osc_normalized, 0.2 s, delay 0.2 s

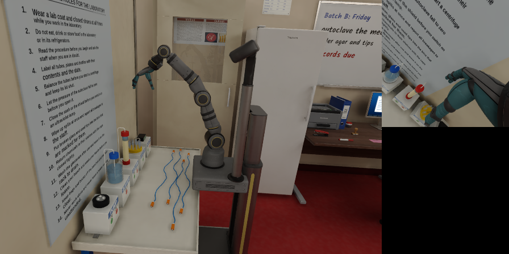R 464 52 570, 0 0 -100, 100 0 0, 81, tips 13 -10 103, 18 89 104, 3 90 105. Base. Camera 184 1312 813, 1 -94 -34, -100 -3 5

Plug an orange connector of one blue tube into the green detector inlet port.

[0.001, 0.002, 0.000, 0.000, 0.000, 0.000, -1.00, 0.000, 0.000, 0.000, 0.000, 0.000, 0.000, 0.000, 0.000, 0.000, 0.090, -0.055, -0.006]
